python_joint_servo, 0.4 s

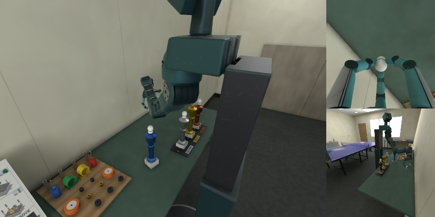R joints 39 45 72 -16 -80 -158, 514 -387 142, -1 -1 -100, -45 89 -1, 22, tips 0 -19 152, 18 10 151, -17 10 151. Torso joints 666. Base. Camera -135 461 697, 47 -75 -47, -85 -53 1
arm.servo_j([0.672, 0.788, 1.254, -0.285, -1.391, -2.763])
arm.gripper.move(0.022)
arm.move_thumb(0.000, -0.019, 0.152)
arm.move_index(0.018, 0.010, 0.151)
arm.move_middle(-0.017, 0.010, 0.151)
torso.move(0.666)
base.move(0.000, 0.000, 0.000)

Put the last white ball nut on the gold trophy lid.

arm.servo_j([0.674, 0.786, 1.253, -0.283, -1.388, -2.764])
arm.gripper.move(0.008)
arm.move_thumb(0.000, -0.001, 0.143)
arm.move_index(-0.006, -0.003, 0.137)
arm.move_middle(0.006, -0.004, 0.138)
torso.move(0.673)
